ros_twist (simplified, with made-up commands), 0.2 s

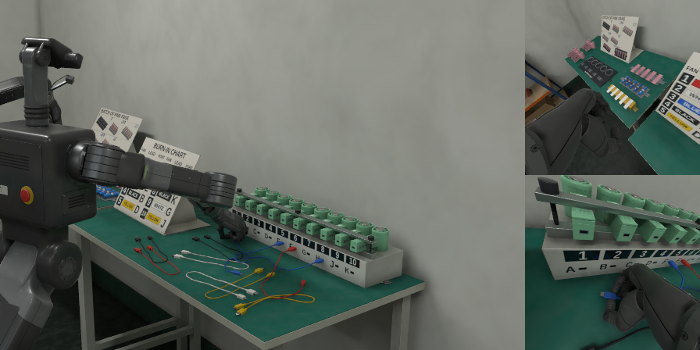R 609 -223 -4, 28 19 -94, 56 -83 0, 4, tips 18 32 106, 19 59 108, 7 44 74, -10 40 66, -21 39 60. L 474 428 320, 15 -26 -95, -65 -75 11, 14, tips 17 -27 107, 17 -67 108, 7 -44 74, -10 -40 66, -21 -39 59. Base. Camera -1198 -1433 776, 83 50 -25, 52 -85 1

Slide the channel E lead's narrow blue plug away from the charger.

right_twist: {linear: {x: 0.000, y: 0.000, z: 0.000}, angular: {x: 0.00, y: 0.00, z: 0.00}}
right_gripper: {position: 0.000}
right_thumb: {thumb_x: 0.002, thumb_y: 0.017, thumb_z: 0.000}
right_index: {index_x: -0.001, index_y: -0.008, index_z: 0.000}
right_middle: {middle_x: 0.000, middle_y: 0.000, middle_z: 0.000}
right_ring: {ring_x: 0.000, ring_y: 0.000, ring_z: 0.000}
right_little: {little_x: 0.000, little_y: 0.000, little_z: 0.000}
left_twist: {linear: {x: 0.000, y: 0.000, z: 0.000}, angular: {x: 0.00, y: 0.00, z: 0.00}}
left_gripper: {position: 0.014}
left_thumb: {thumb_x: 0.000, thumb_y: 0.000, thumb_z: 0.000}
left_index: {index_x: 0.000, index_y: 0.000, index_z: 0.000}
left_middle: {middle_x: 0.000, middle_y: 0.000, middle_z: 0.000}
left_ring: {ring_x: 0.000, ring_y: 0.000, ring_z: 0.000}
left_little: {little_x: 0.000, little_y: 0.000, little_z: 0.000}
cmd_vel: {linear: {x: 0.000, y: 0.000}, angular: {z: 0.00}}
